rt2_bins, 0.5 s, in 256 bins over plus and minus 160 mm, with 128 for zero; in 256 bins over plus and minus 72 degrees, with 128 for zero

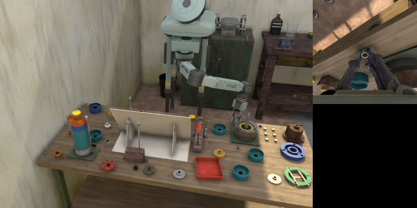R 492 404 24, 24 -14 -96, 50 86 0, 19. Base. Camera 2135 210 1142, -83 -18 -53, -21 98 0

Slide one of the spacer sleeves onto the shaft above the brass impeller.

0 135 86 167 128 128 128 223 128 128 128
